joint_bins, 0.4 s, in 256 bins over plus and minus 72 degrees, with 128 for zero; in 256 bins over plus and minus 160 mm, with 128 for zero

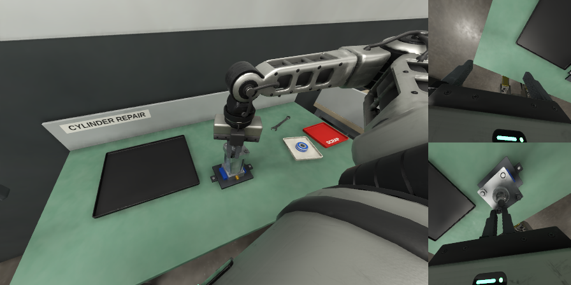R joints 109 69 -108 135 -85 85 -77, 309 -241 158, 0 0 -100, -62 -78 0, 12. L joints -31 133 36 112 123 -74 42, 395 257 253, 0 0 -100, 0 -100 0, 110. Torso joints 452. Base. Head -33 45. Camera 108 -44 478, 59 -39 -71, -54 -84 0

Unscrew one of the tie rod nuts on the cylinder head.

131 129 125 128 129 128 62 62 128 128 128 128 128 128 128 255 127 128 128 128 128 128
